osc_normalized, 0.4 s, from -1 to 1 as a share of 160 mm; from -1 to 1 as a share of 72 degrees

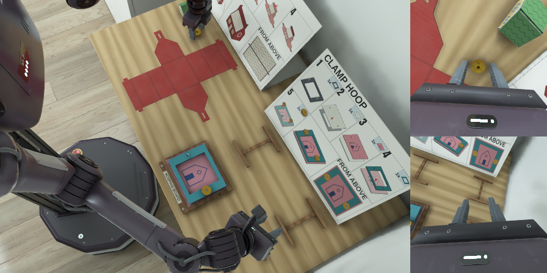R 581 -335 186, 67 21 -71, 56 -77 30, 40. L 508 384 19, 0 0 -100, 67 74 0, 46. Base. Camera 381 -424 1134, 8 34 -94, 99 -16 2

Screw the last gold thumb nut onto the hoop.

[0.000, 0.000, 0.000, 0.000, 0.000, 0.000, 0.28, -0.001, -0.001, -0.025, 0.000, 0.000, 0.000, 0.16, 0.000, 0.000, 0.000]
